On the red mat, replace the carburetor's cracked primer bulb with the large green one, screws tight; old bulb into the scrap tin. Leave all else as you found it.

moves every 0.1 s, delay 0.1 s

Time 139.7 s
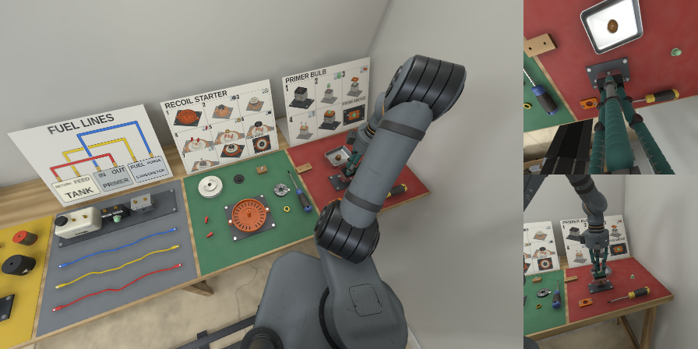C557 R587670370500600500565500576025e568557331

R500500500
hold
hold
hold
R500499500500500500539
R500496500
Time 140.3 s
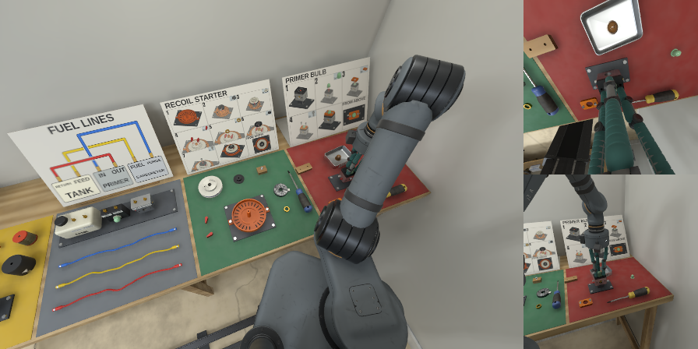C557 R587670370500600500565500576026e567557331

R500492500
R500488500
R500488500
R500490500
R500493500
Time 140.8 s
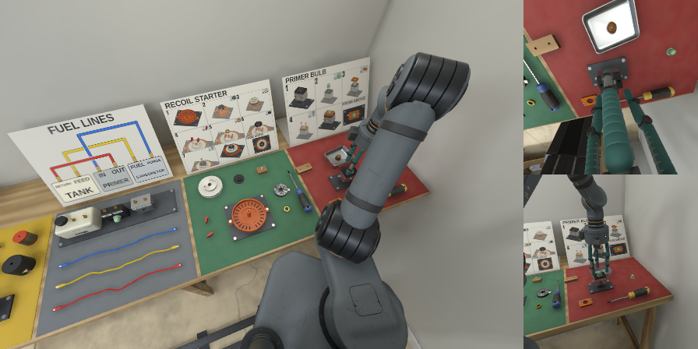C557 R587665370500600500565500576064e566554329

R500496501
R500498500
R500499500
hold
hold
R498500495
